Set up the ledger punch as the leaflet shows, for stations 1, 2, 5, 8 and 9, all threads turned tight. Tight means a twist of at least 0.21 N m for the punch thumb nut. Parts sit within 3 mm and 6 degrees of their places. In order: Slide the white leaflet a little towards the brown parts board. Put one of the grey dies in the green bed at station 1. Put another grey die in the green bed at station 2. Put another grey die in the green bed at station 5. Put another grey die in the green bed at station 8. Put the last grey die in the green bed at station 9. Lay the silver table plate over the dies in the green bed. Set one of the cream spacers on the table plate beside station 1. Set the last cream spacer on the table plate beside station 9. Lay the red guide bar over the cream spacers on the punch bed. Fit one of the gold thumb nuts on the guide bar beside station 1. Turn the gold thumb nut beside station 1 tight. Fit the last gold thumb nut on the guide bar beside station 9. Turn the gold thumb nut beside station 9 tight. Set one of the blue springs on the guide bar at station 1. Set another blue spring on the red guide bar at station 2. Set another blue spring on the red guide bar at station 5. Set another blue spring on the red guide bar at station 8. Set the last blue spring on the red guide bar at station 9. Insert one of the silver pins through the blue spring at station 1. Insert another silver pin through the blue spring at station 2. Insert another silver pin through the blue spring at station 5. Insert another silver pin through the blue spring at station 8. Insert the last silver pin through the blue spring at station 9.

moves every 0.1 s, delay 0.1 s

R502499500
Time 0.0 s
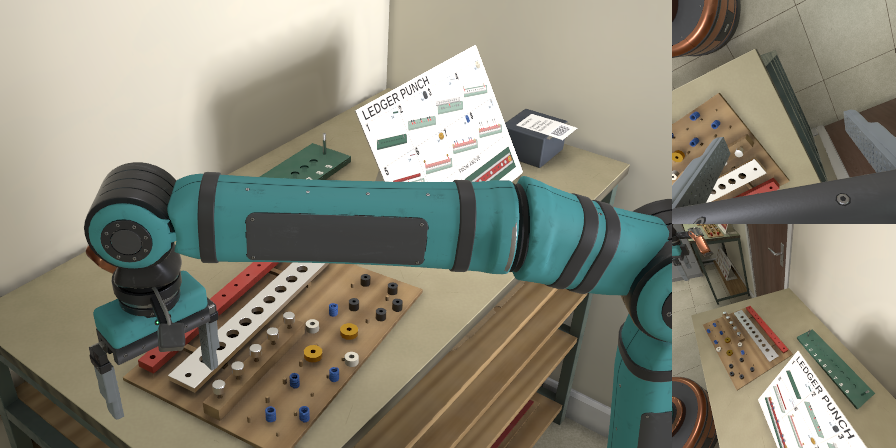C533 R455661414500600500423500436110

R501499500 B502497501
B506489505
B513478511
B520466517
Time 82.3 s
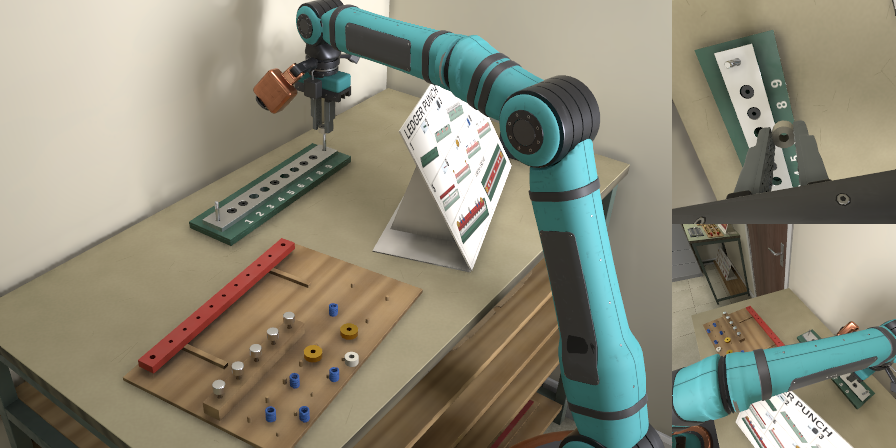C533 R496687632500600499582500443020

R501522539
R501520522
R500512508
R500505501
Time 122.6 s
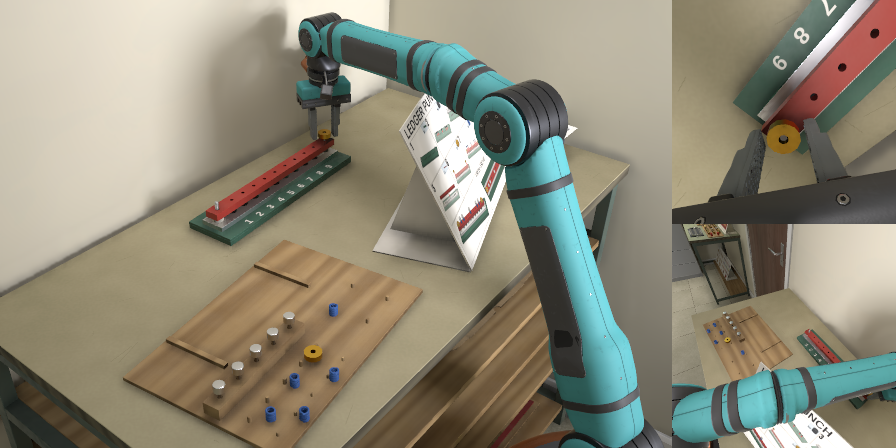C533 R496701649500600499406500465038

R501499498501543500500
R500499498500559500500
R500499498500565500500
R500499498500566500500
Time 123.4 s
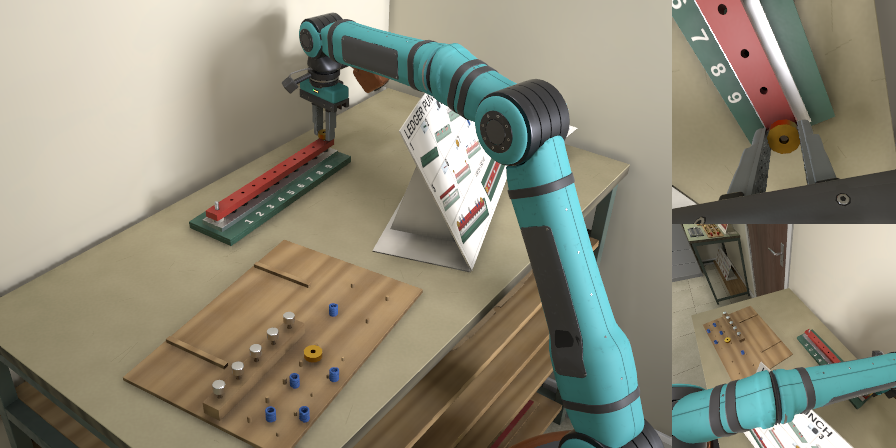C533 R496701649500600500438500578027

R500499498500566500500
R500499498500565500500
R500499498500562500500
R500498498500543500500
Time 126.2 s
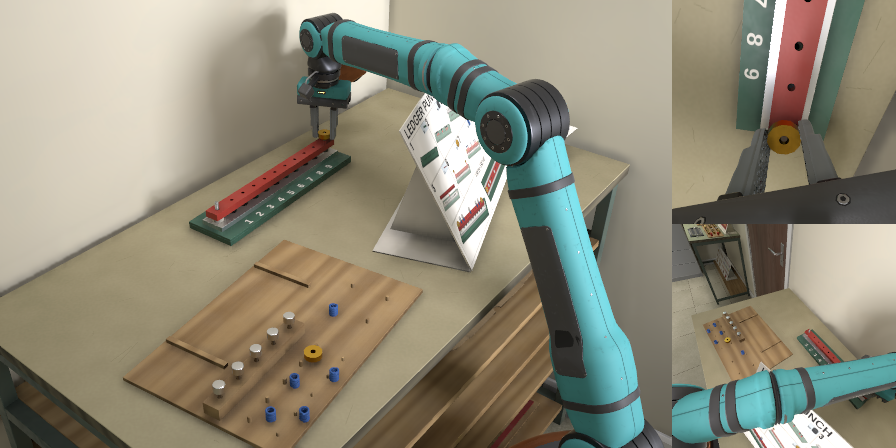C533 R496701649500600500405500531029

R500498499500565500500
R500498499500565499500
R500498499500565500500
R500498498500565500500
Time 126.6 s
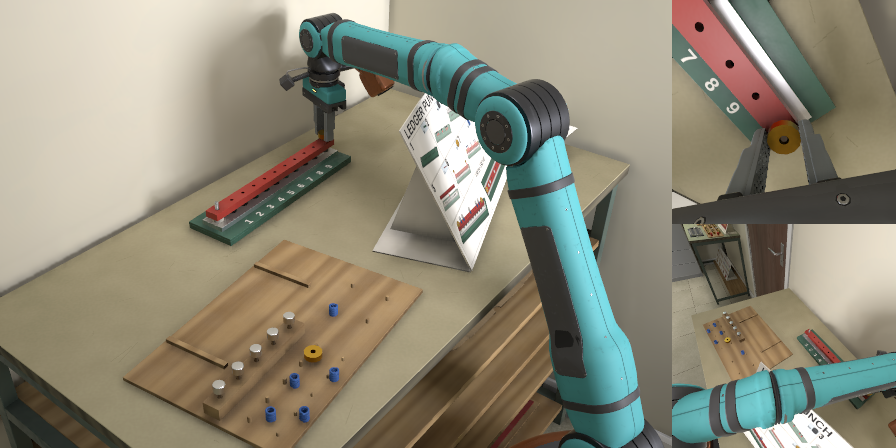C533 R496702649500600500455500589029

R501498498500565500500
R501498498499561500500
R501498498499543500500
R501498498499522500500
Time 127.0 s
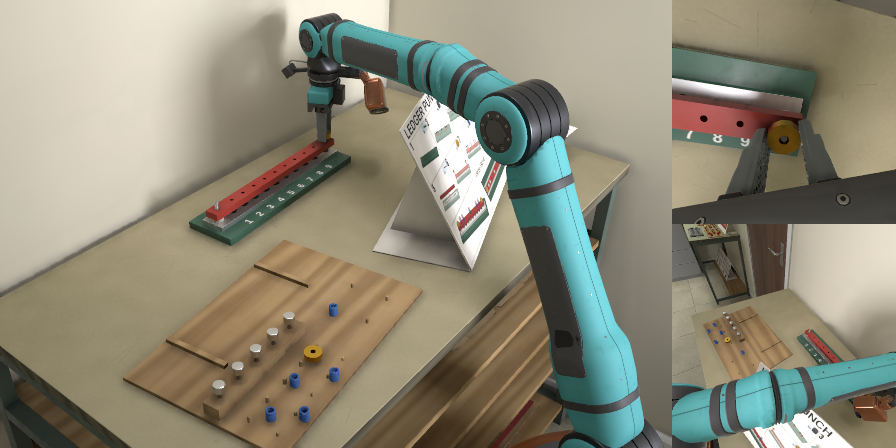C533 R496702649500600500529500596029

hold
hold
hold
R500498498500478500510
R500498498500456500509
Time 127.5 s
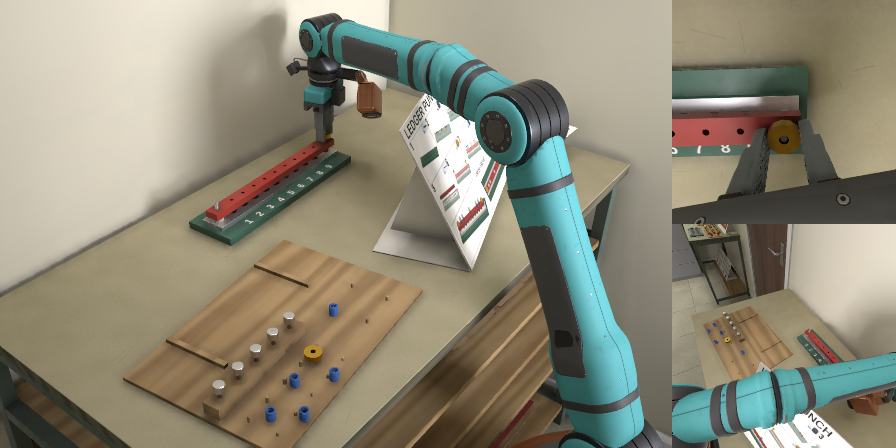C533 R496702649500600500540500592029

R500498498500438500500
R500499499500435500500
R500499499500435500500
R500499499500435500500
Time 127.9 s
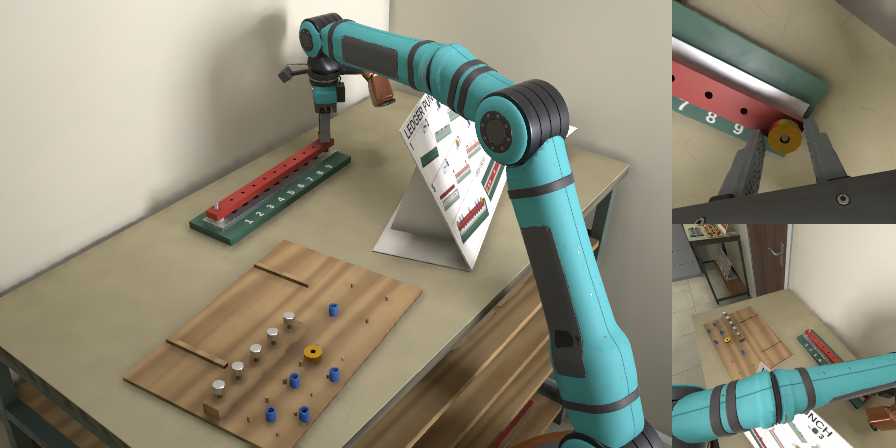C533 R496701649500600500481500598038

R500498499501435500500
R500498499501435500500
R501498498501435500500
R501499498500435500500
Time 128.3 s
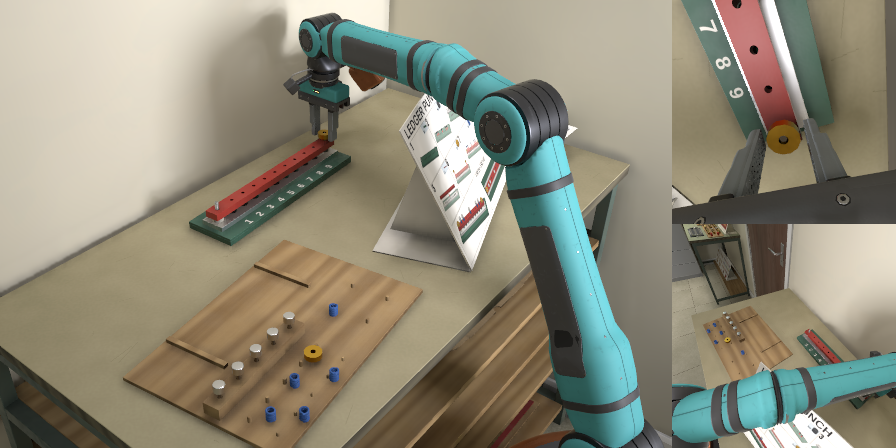C533 R496701649500600500417500556038

R500499499500435500500
R500498499500439501500
R500498499500457501500
R501498498500482501462
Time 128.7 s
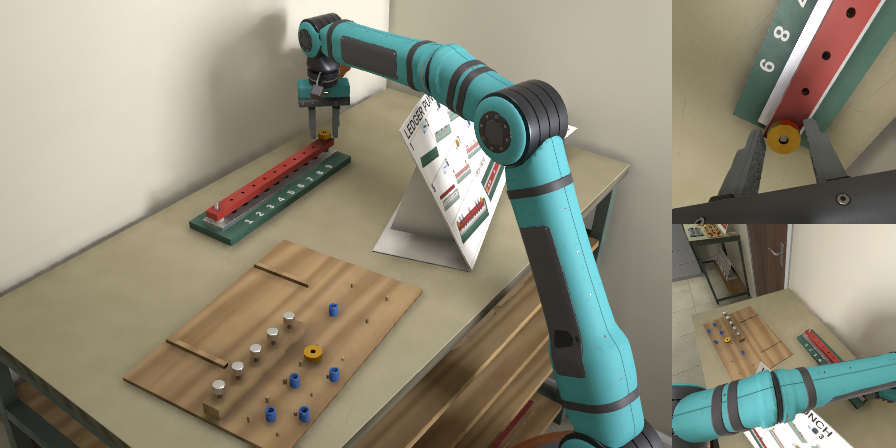C533 R496702649501600500402501482038

R500499499501516500500
R500499499501542500500
R500499499500559500500
R500499499500565500500
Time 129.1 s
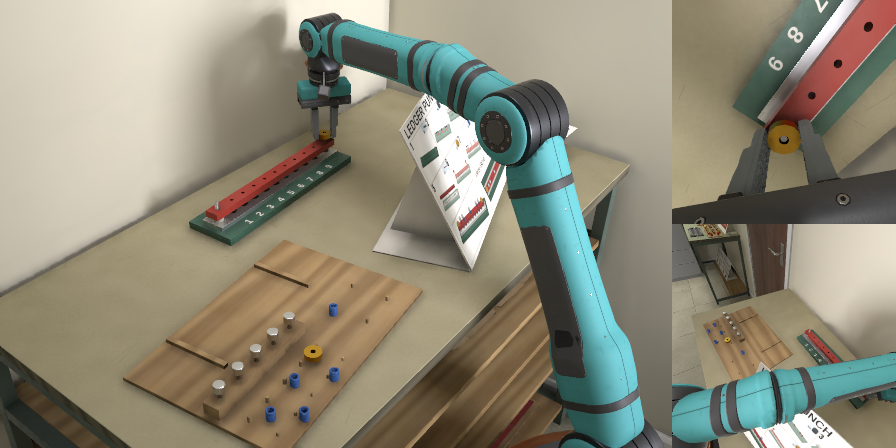C533 R496702649500600500401500483029

R500499499500566500500
R500499499500565500500
R500498498500565500500
R500499498500565500500
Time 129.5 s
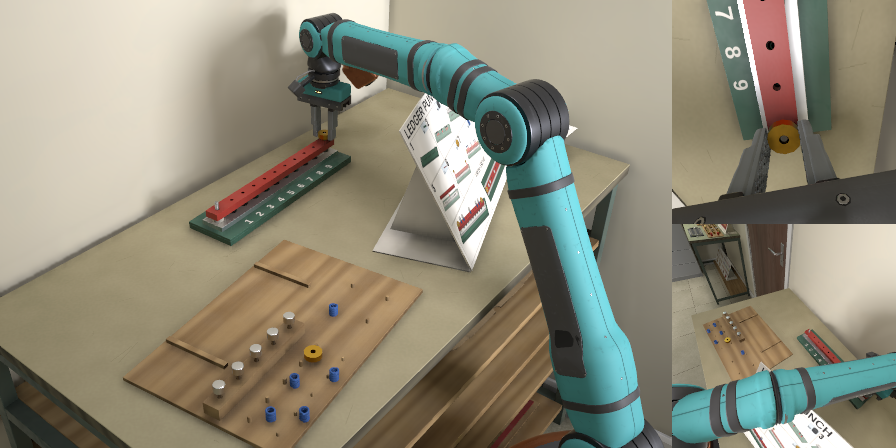C533 R496702649500600500418500558027

R500499498500565500500
R500499498500565500500
R500498498500565500500
R500498498500561500500
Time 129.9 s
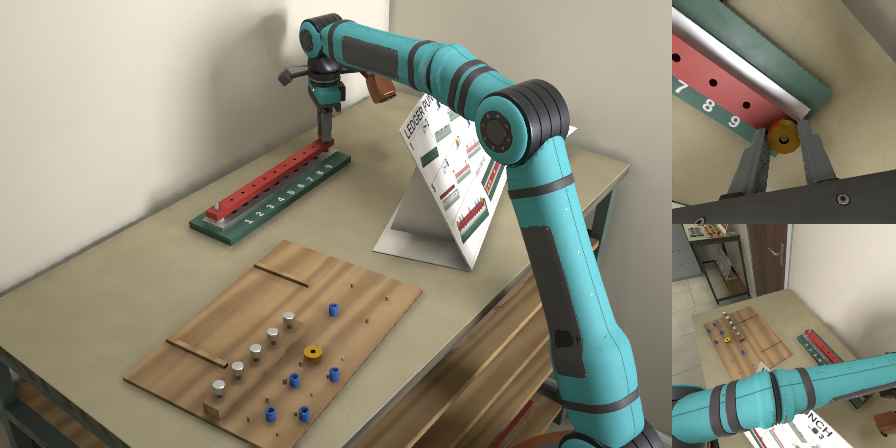C533 R496702649500600500483500599027

R500498498500543500500
hold
hold
hold
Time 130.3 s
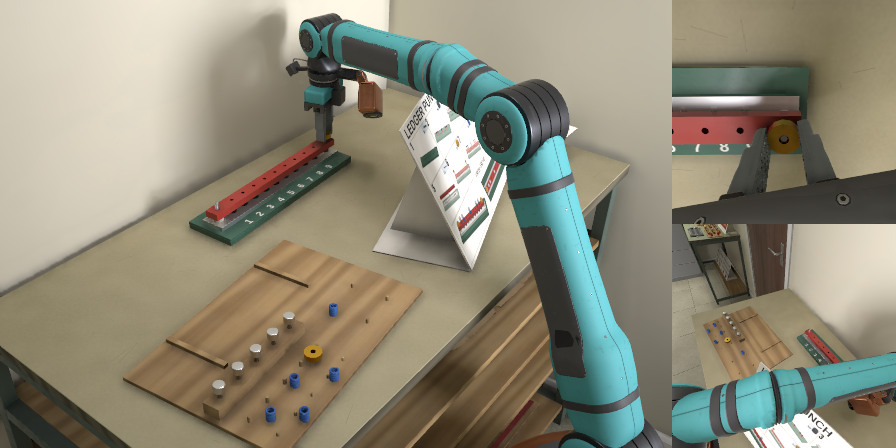C533 R496702649500600500539500592027

hold
R500498498500478500511
R500498498500456500500
R500498499500439500500
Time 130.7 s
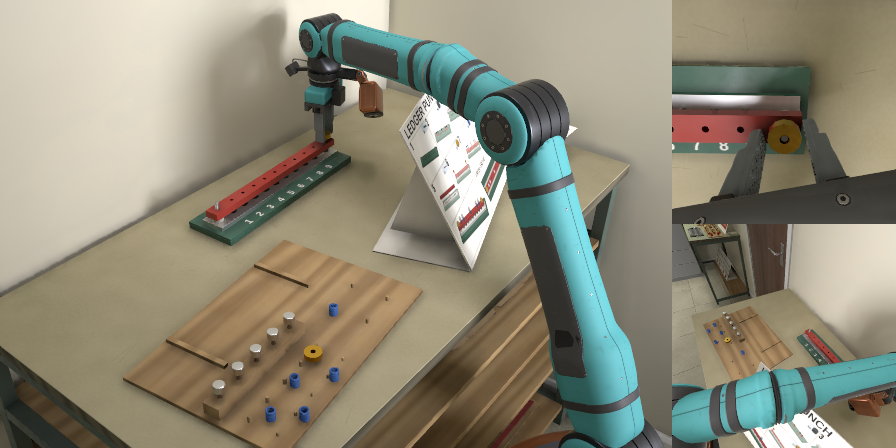C533 R496702649500600500529500596038

R501499499500435500500
R501499499500435500500
R501499499500435500500
R500498499501435500500
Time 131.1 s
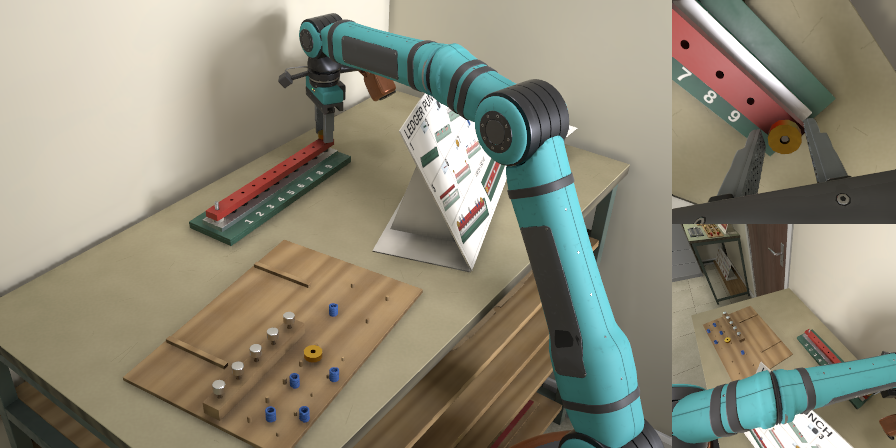C533 R496702649500600499453500588038

R500498499501435500500
R500498498501435500500
R500498498500435500500
R500499499500435500500
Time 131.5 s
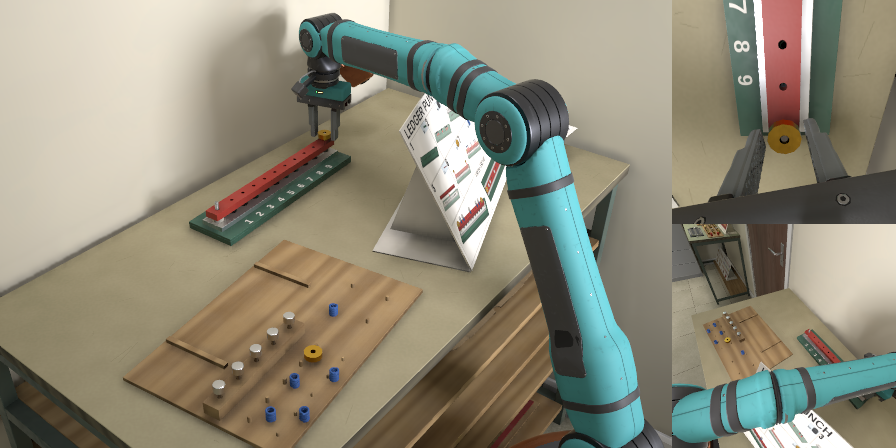C533 R496702649500600500404500529038

R500499499500439501500
R500499499500457501500
R500498499500482501462
R500498499501516500500
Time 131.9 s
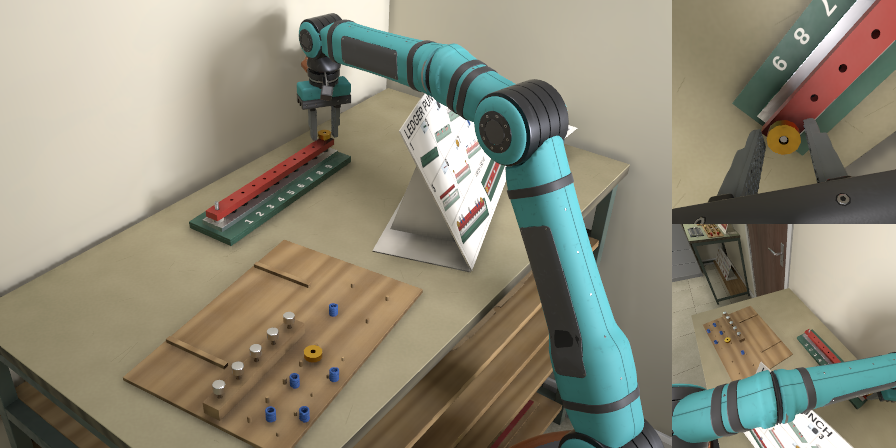C533 R496702649500600499406500465038

R500498499501543500500
R500498499501559500500
R500498499500565500500
R500498499500565500500
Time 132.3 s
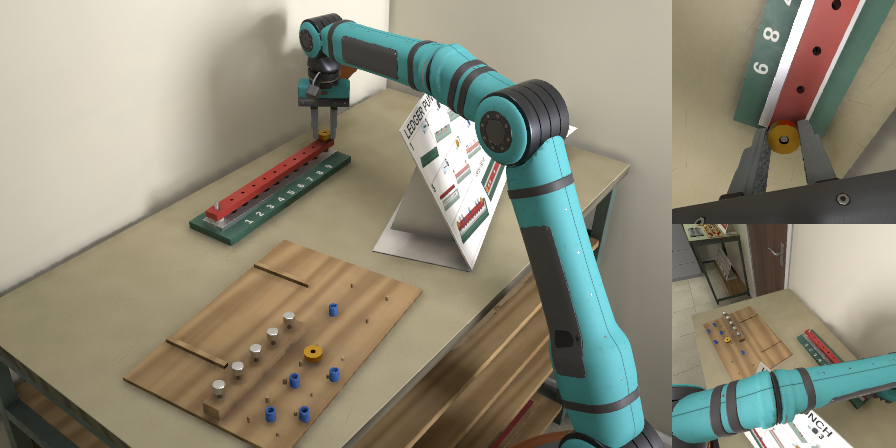C533 R496702649500600500401500512027

R500498499500565500500
R500498499500565500500
R500498498500565500500
R500498498500565500500
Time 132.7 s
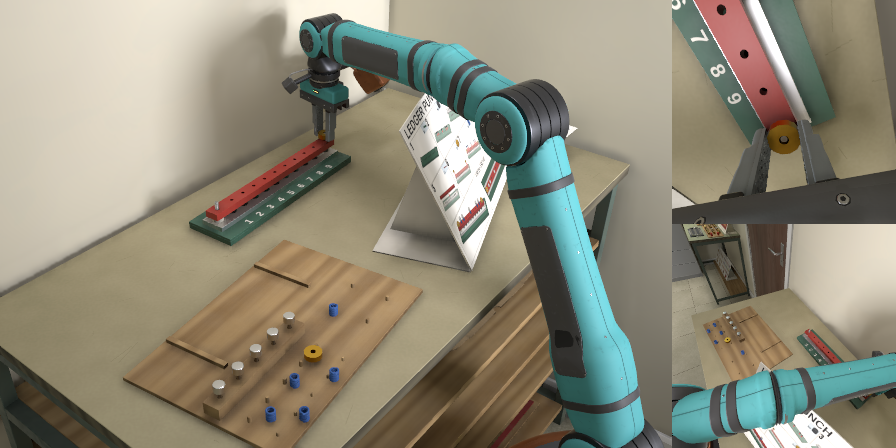C533 R496702649500600500439500579027

R500498498500565500500
R500498498500565500500
R500498498500561500500
R500498498500543500500
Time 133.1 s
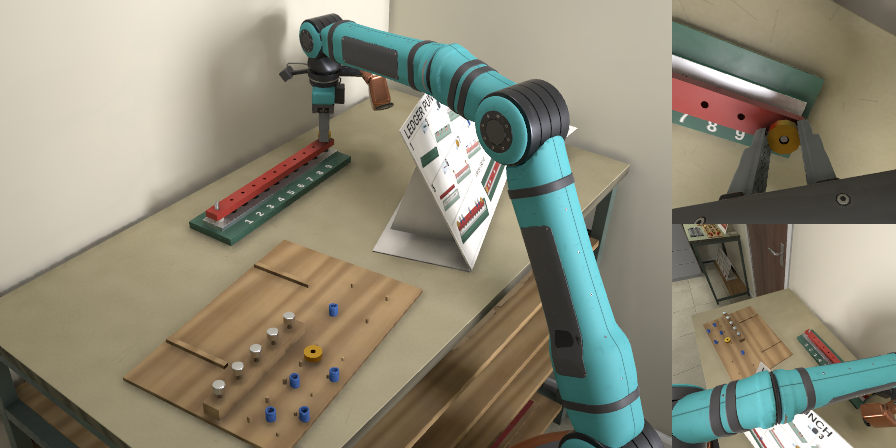C533 R496702649500600500512500599027

R500498498500522500500
hold
hold
hold
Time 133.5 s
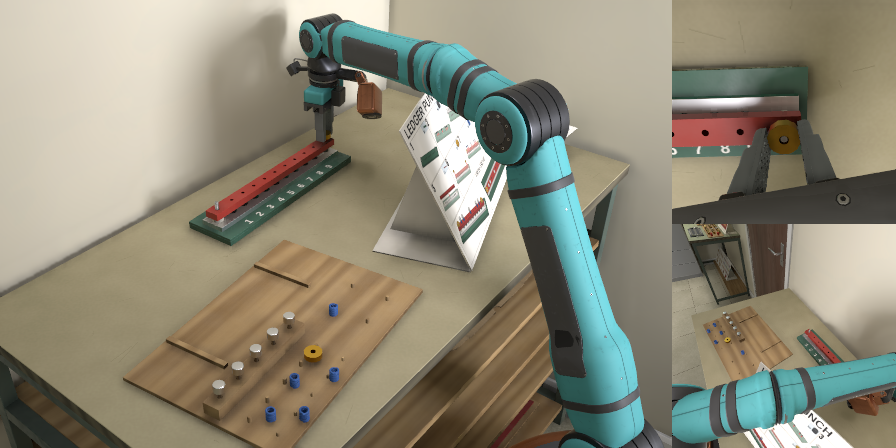C533 R496702649500600500540500592027

R500498498500478500511
R500498498500456500500
R501498499500438500500
R501499499500435500500
R501499499500435500500
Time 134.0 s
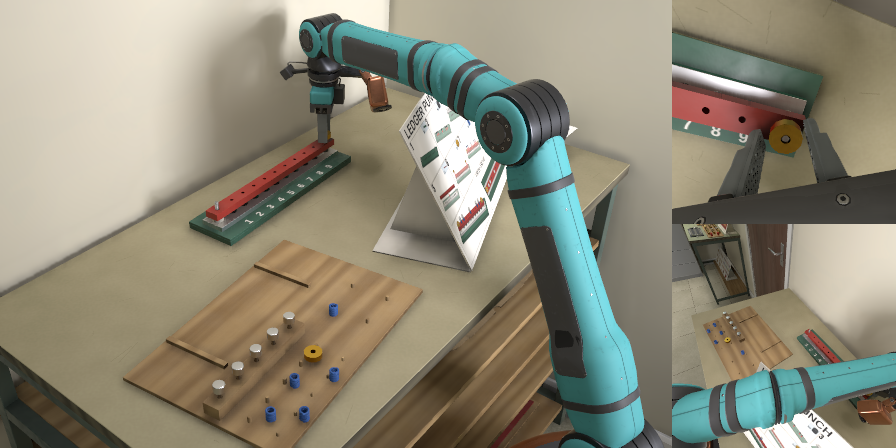C533 R496702649500600500501500600038

R500499499500435500500
R500498499501435500500
R500498499501435500500
R500498498501435500500
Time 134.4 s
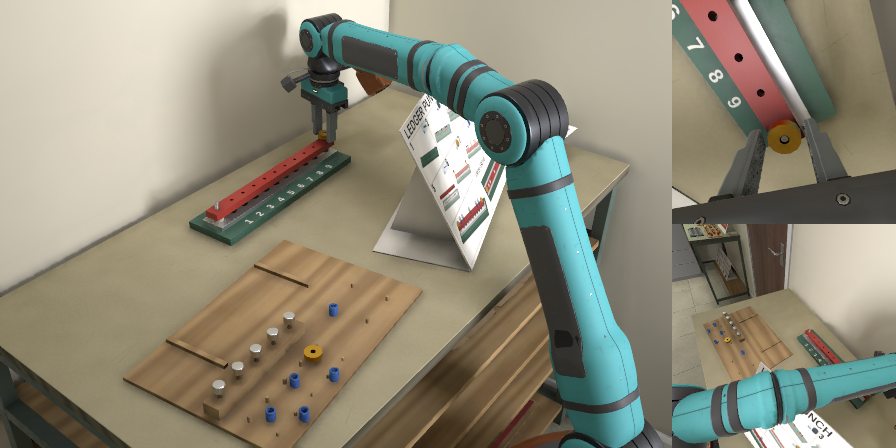C533 R496702649500600499430501571038

R500498498501435500500
R500499499500435500500
R500498499500439501500
R500498499500457501500
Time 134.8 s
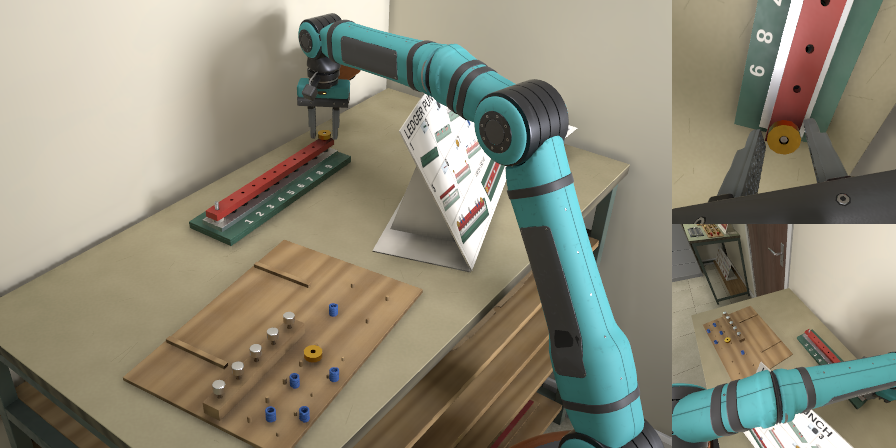C533 R496702649501600500400501500038

R500498499500482501462
R501498498501516500500
R500499499500542500500
R500499499500559500500
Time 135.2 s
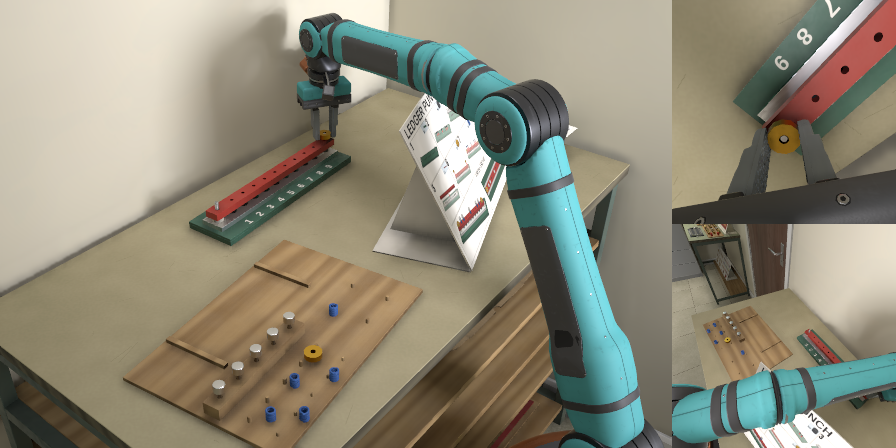C533 R496702649500600500405500469027

R500499499500565500500
R500499499500566500500
R500499499500565500500
R500499499500565500500
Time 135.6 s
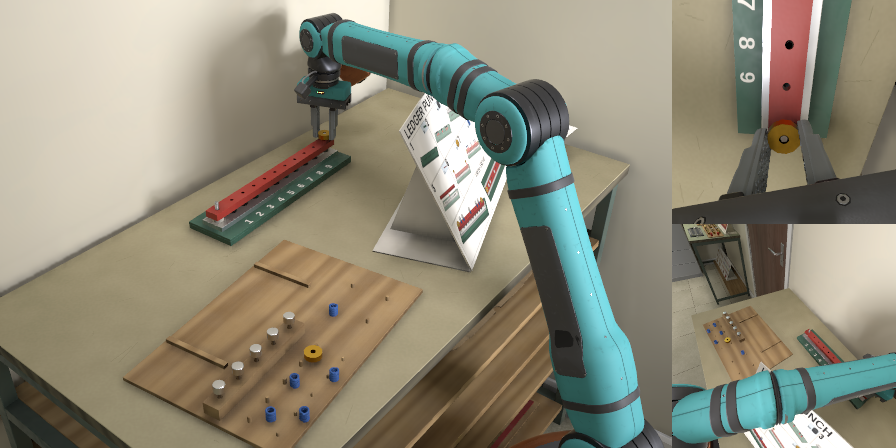C533 R496702649500600500409500541027

R500499498500565499500
R500499498500565499500
R500499498500565500500
R500499498500565500500
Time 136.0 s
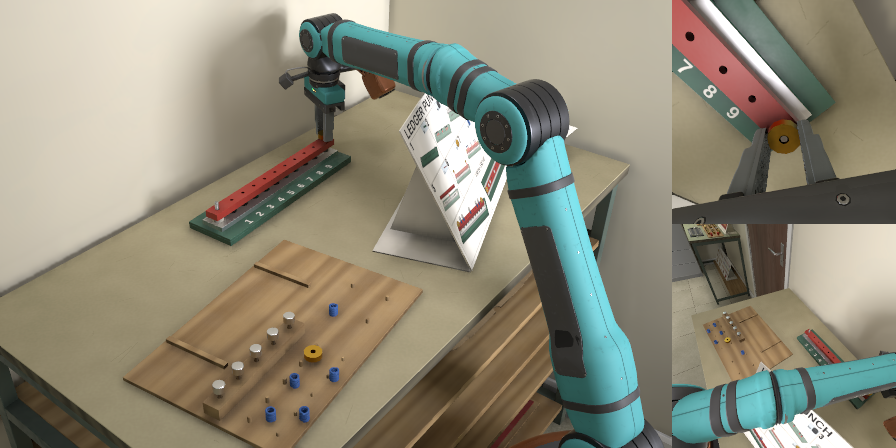C533 R496702649500600500464500593027

R500499499500561500500
R500499498500543500500
R500499498500522500500
hold
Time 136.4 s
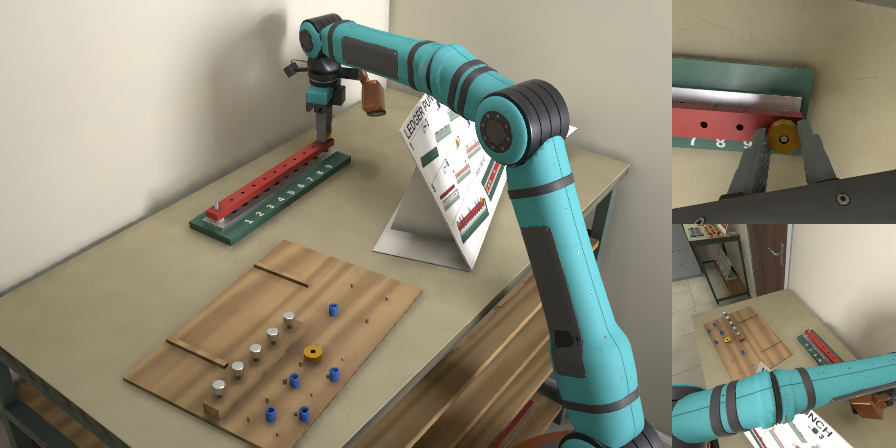C533 R496702649500600500535500594027

hold
hold
R500499498500478500511
R500499498500456500500
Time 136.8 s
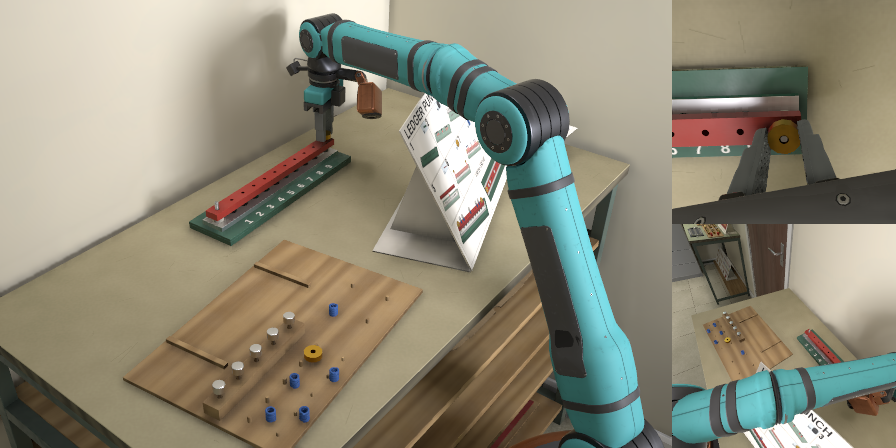C533 R496702649500600500540500592027

R501498499500438500500
R501498499500435500500
R501498499500435500500
R500498499501435500500
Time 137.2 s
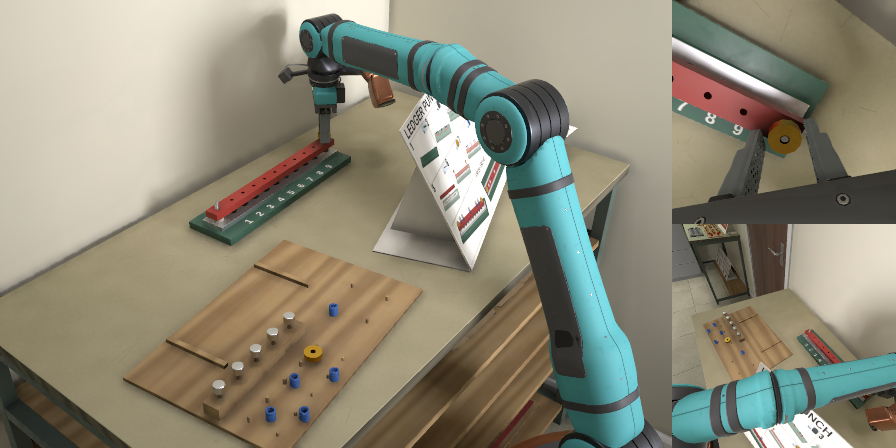C533 R496702649500600500481500598038

R500498499501435500500
R500498499501435500500
R500499498500435500500
R500499499500435500500
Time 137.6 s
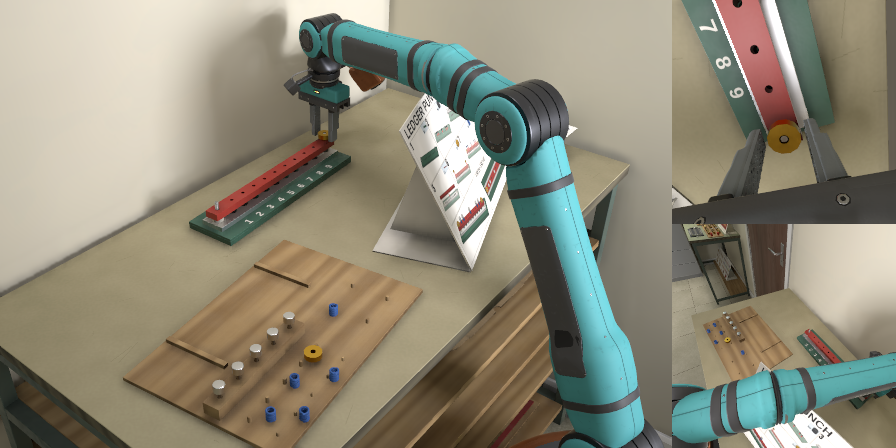C533 R496702649500600500417500556038

R500499499500435500500
R500498499501439501500
R500498498501457501500
R501498498500482501462
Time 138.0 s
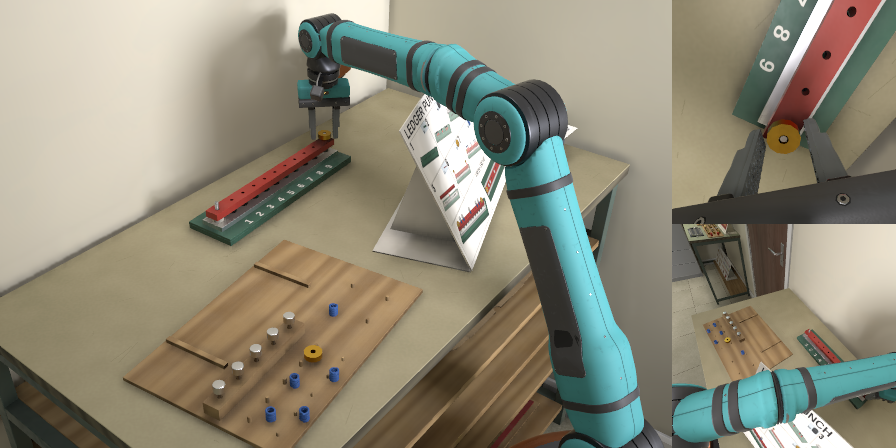C533 R496702649501600500402501481038

R501498498500516500500
R500499499500543500500
R500499499500559500500
R500499499500565500500
